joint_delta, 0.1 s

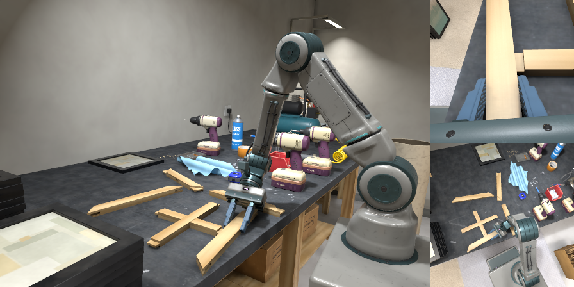R joints 4 33 -10 132 -115 -61 -166, 404 86 17, -6 77 -64, 100 8 1, 38. Torso joints 555. Base. Camera 60 787 402, 50 -84 -20, -86 -52 3

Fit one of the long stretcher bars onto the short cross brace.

R504497501508520507499463 B500500500
